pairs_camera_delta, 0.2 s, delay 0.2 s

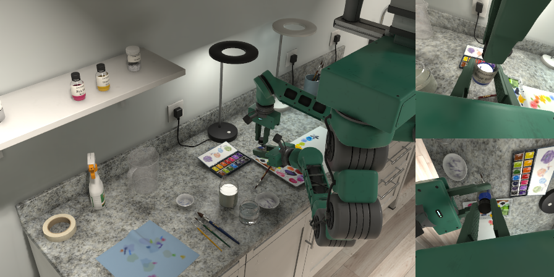R 201 12 1697, -1 82 57, -77 -37 51, 23. L 193 41 1731, -65 -15 74, 73 -39 56, 38. Base. Camera 1198, 1 -81 -58

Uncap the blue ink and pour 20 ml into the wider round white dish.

R: position x=+0 y=-1 z=+0 rotation rx=+1.0 ry=-43.9 rz=-30.8 grip=-8 | L: position x=+0 y=+1 z=+0 rotation rx=+0.0 ry=+0.1 rz=-0.1 grip=-8
